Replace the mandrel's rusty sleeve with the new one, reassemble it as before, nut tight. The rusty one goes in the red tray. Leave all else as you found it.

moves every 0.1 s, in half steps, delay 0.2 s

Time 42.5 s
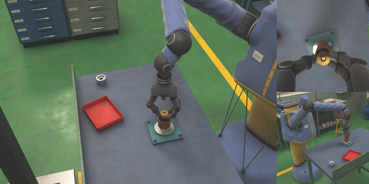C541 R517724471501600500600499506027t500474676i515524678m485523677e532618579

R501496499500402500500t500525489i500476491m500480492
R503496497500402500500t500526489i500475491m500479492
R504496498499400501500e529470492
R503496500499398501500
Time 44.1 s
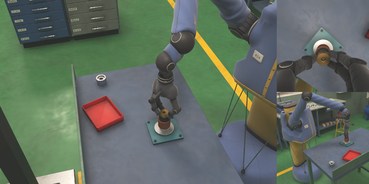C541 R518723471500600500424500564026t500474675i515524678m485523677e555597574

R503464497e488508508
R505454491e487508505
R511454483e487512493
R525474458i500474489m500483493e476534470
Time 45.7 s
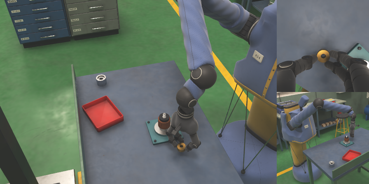C541 R534744439500600501424500565023t500475675i515526679m485515675e546622546

R503522500
hold
hold
hold
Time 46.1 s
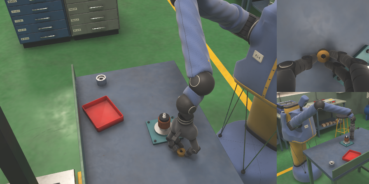C541 R535748439499600500424500565023t500475675i515526678m485515676e544625545

R501506499t500514495i500484495m500496499
Rt500501500i500499500m500500501
R503504500t500499500i500501500m500502500
Rt500498500i500502500m500503500
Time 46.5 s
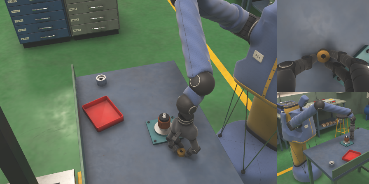C541 R535749439499600500424500565024t500474675i515526678m485515676e544625545

Rt500497500i500503500m500504500
Rt500492500i500508500m500514501
Rt500486501i500512501m500521502
Rt500485501i500513501m500516502
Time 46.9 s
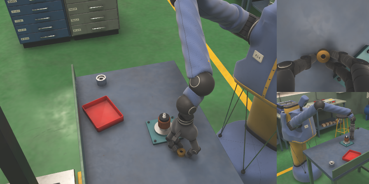C541 R535749439500600500424500565032t500470675i515529677m485521676e544625545

Rt500487501i500511501
Ri500509501
Rt500499500i500503500
Rt500505500i500497500m500498500
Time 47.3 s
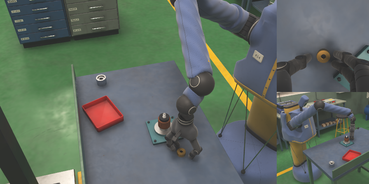C541 R535749439500600500424500564060t500455676i515539678m485535678e544625545

R501488501t500517497i500488498m500491498
R501466501t500527494i500479496m500483496
R501436501t500526493i500480496m500483496
R501410501t500492503i500508502m500510502
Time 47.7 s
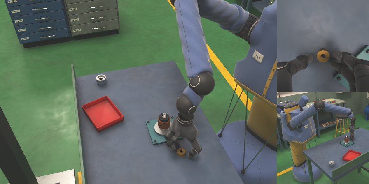C541 R534746439500600500424500565036t500470674i515529676m485527676e544624546

R496398513
R488402530
R475420551t500493501
R463444569e497464562
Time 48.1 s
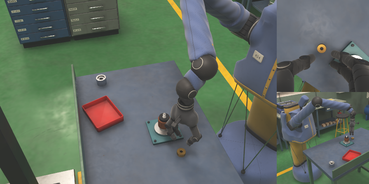C541 R533726443500600500424500564048t500464677i515535678m485535678e549613552

R457466585
R454480591
R459498582
R467522568
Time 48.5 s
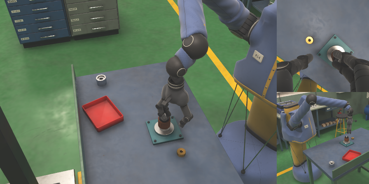C541 R523717460500600499424500564052t500462677i515537678m485537678e547606569

R479536543
R492542517
R501538501
R504532498
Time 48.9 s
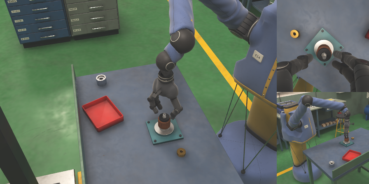C541 R518725471500600500424500564053t500462677i515537678m485537678e541609577

R504518501
hold
R503498500
hold
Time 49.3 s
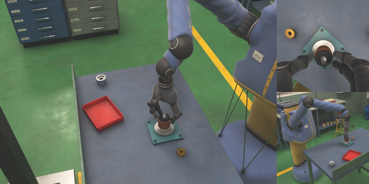C541 R518730471500600500424500565053t500462677i515537678m485537678e539611577

hold
Rt500505500i500495500m500495500
hold
Rt500505500i500495500m500495500
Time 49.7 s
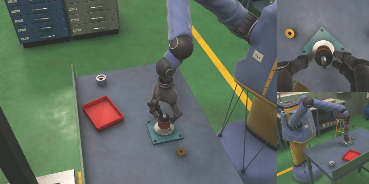C541 R518730471500600500424500565051t500462677i515536678m485536678e539611577

Rt500505500i500495500m500495500
Rt500505500i500495500m500495500
Rt500505500i500499500m500495500
Rt500506498i500496499m500496499
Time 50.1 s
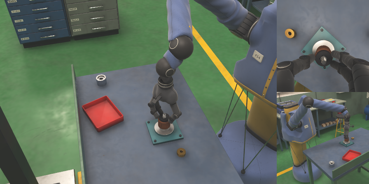C541 R518730471500600500424500565039t500469677i515531678m485530678e539611577

Rt500517494i500487496m500488496
Rt500527489i500478493m500479493
Rt500529488i500476492m500476492
Rt500529488i500476492m500476492
Ri500476492
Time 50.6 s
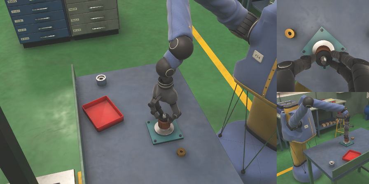C541 R518730471500600500424500564035t500471676i515529678m485529678e539611577

hold
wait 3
R503486500
R503470500
R503456500
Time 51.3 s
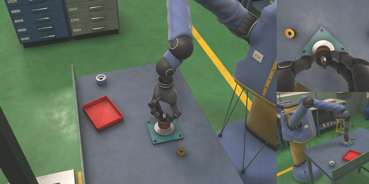C541 R518729471500600500424500564035t500472676i515529678m485529678e539611577

R503450500
R503448500
R503450500
R501458517e515480514
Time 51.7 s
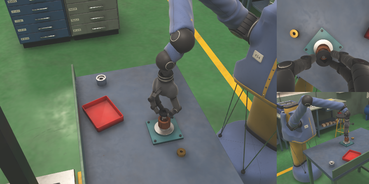C541 R518719471500600500424500564035t500472676i515529678m485529678e543606578

R499472545e499488543
R496486572e469510569
R494502587e459520582
R491518590e466516581
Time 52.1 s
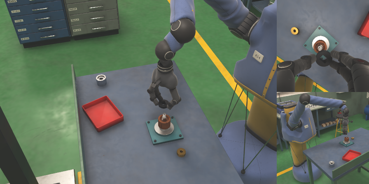C541 R517713480500600500424500564035t500472676i515529678m485529678e542604588

R495528585e473514576
R499544575e471522563
R498566561e467534548
R499584543e449558532
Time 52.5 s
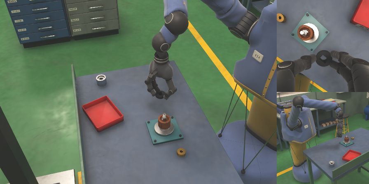C541 R515720499500600499424500564035t500472676i515529678m485529678e535607606

R499594521e438576514
R500588508
R503570503
R506546500
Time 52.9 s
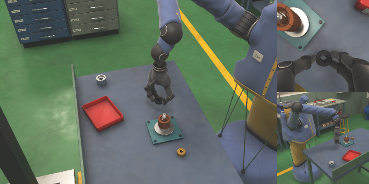C541 R514741505500600500424500564035t500472676i515529678m485529678e525620609

R504528501
R503514500
hold
hold
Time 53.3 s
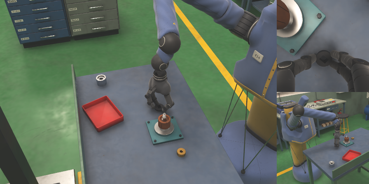C541 R515749505500600500424500565035t500472676i515529678m485529678e522625608

hold
R503498500t500515496i500487497m500487497
Rt500501500i500499500m500499500
Rt500499500i500501500m500501500
Rt500498500i500503500m500503500
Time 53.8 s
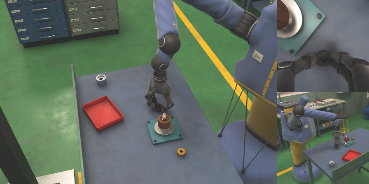C541 R515749505500600500424500565036t500471676i515529678m485529678e522625608

Rt500497499i500504500m500504500
Rt500492500i500508500m500508500
Rt500487500i500511500m500512500
hold
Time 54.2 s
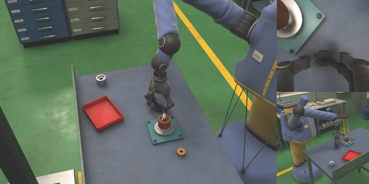C541 R515749505500600500424500565046t500466676i515534678m485534678e522625608

Rm500506500
Rm500502500
hold
Ri500501500
R503484500
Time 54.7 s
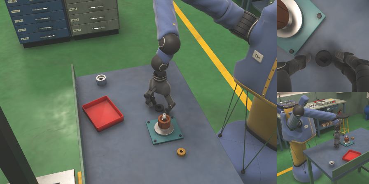C541 R515749505500600500424500565065t500455676i515543678m485543678e522625608

R503462500
R504438496499500501500
R507416490493500505500e525464520
R512414481488500510500
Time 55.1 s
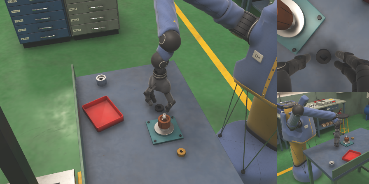C541 R515741505499600499424500565065t500455676i515543678m485543678e524621610

R519426471481500518500
R521450462475500521500
R520468458474500522500
R521480460474500522500
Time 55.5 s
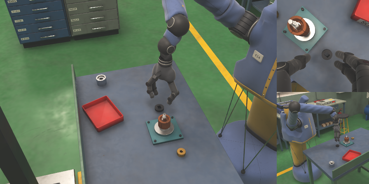C541 R518726498488598486424500564065t500455676i515543678m485543678e529615617

R524486459471500522500
R523490461471500522500e498504514
R521490460473498524500
R521496457474498522500
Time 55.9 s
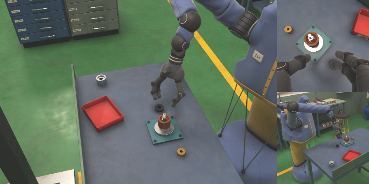C541 R521723489472590467424500565065t500455676i515543678m485543678e529614620

R517508453473500521500
R505526453478500518500
R493544458486500512500e477530463
R486548465492500506500e475534468
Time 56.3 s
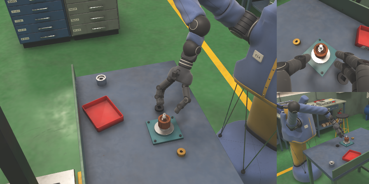C541 R523724479459577451424500564065t500455676i515543678m485543678e527616614

R486540476e476532478
R489532485e480528484
R491524489e484522491
R495514493
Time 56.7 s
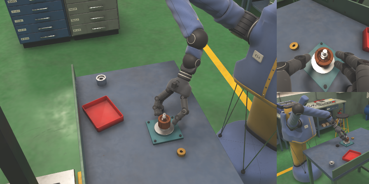C541 R520734473457574449424500565065t500455676i515543678m485543678e524622608

R500504497
hold
hold
Rt500504500i500496500m500496500
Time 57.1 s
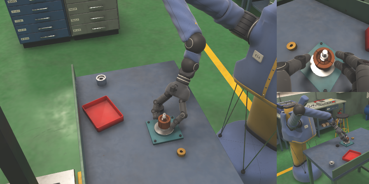C541 R519736472457574449424500564065t500455676i515543678m485543678e523623606

Rt500505500i500495500m500495500
Rm500495500
Rt500504500i500495500m500495500
Rt500504500i500495500m500495500
Rt500504500i500495500m500495500
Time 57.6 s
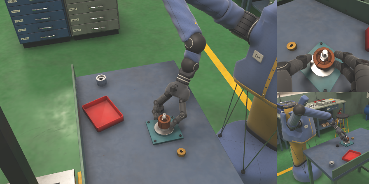C541 R519736472457574449424500564056t500460676i515538678m485538678e523623606

Rt500504500i500500501m500500499
Rt500504500i500501500m500501500
Rt500505499i500495499m500495499
Rt500516496i500484496m500484497
Rt500527491i500476493m500475494
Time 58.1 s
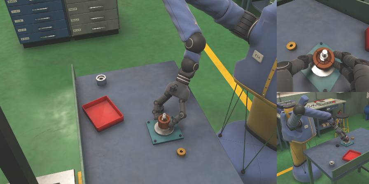C541 R519736472457574449424500564050t500464676i515537679m485537678e523623606

Rt500529489i500475492m500474492
R504494498t500531489i500474493m500474493
R504478498t500530489
R504458498
R504440498m500474492
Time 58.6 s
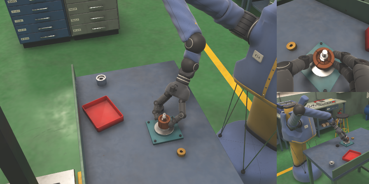C541 R519735472457574449424500565046t500466676i515534678m485535678e523623607

R504432498
R503432497e518474522
R504430498e519474523
R501430501e516478523
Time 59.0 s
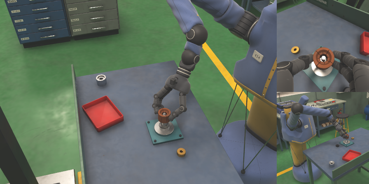C541 R519723472457574449424500564046t500466676i515534678m485534678e527617611

R490436505e512484525
R458462516500506500500e500500530
R427488526501510499500e487518532
R411506532501512499500e479530532
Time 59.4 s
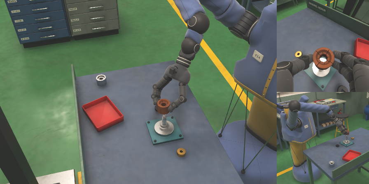C541 R515711473456574450425500566046t500466676i515534678m485534678e530613616

R407512533500512500500e479532529
R408512535500512500500e480530528
R409510533501514501500e480530522
R409510533501514501500e481530521
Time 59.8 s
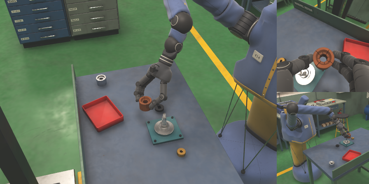C541 R494715481453576454431501572046t500466676i515534678m485534678e526619623

R409514533500512500500e482530519
R408512532499512501500e471546522
R408510535500514503500e463562520
R409514533501514501500e471552514
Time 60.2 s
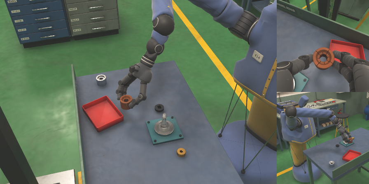C541 R472718488449576459438501578046t500466676i515534678m485534678e521626628

R411516532501512501500e481536509
R418524527500512503500e482532505
R429538524499510501500e472554507
R450558519499508501500e465572508
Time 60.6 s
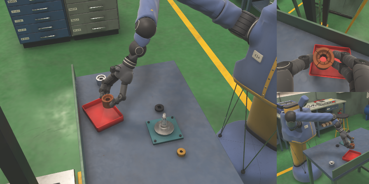C541 R452724495446576465446500584046t500466676i515534678m485534678e516635630

R472572512
R492566503
R503548500
R508532500
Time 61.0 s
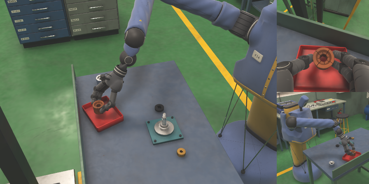C541 R443739498444576467449500586046t500466676i515534678m485534678e510647630

R506518500
R503508500
R503498500
hold
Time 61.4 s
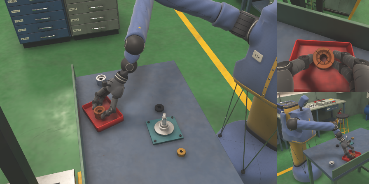C541 R443745498444576466449500586046t500466676i515534678m485534678e509650630

hold
R503498500t500523493i500481495m500481495
Rt500508498i500493499m500493499
R503496500t500499500i500501500m500501500
Rt500498500i500502500m500502500
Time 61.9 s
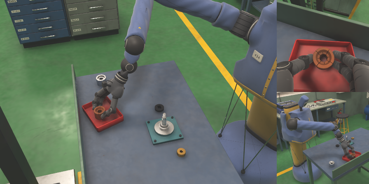C541 R444745498444576466449500586046t500465676i515534678m485534678e509650630

Rt500498500i500504500m500504500
Rt500497500i500504500m500504500
Rt500496500i500504500
hold
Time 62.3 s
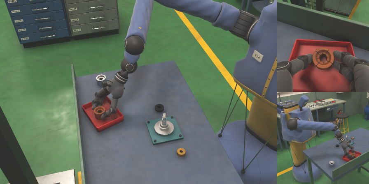C541 R444745498444576466449500586053t500462676i515537678m485537678e509650630

hold
hold
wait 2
R503492500
R506472503
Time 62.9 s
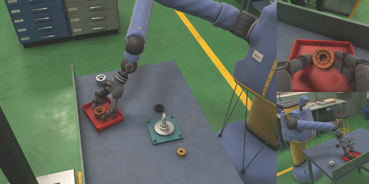C541 R444745498444576466449500586059t500458676i515540678m485539678e509651630

R510448507
R512430519500502500500e515470519
R513424536500504500500
R508442565501508501500
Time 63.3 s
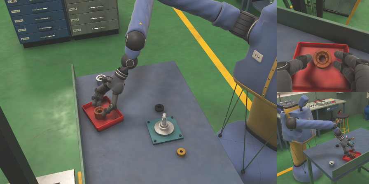C541 R445736501444576467449500586059t500458676i515540678m485539678e511646633

R501466591500512500500
R496480602500514500500
R493486605501514501500e519508574
R496488602501514501500e521508574
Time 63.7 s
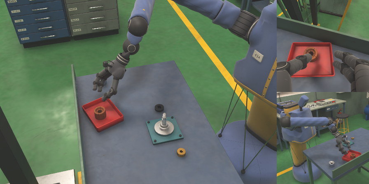C541 R445727519441575471456501590059t500458676i515540678m485539678e515644648

R497488603501514501500e520516576
R496488605500514500500e520522578
R496492605500514500500e521526577
R497504601501514501500e520530570
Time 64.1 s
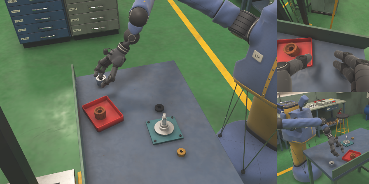C541 R443725542438575477465501594059t500458676i515540678m485539678e520647666

R496516589501514501500e517536562
R498534561501510501500e507536542
R501544531e497542524
R502530510e493534513
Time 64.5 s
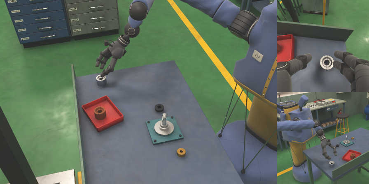C541 R442730561435574482474501596059t500458676i515540678m485540678e524654680

hold
hold
hold
R503496500
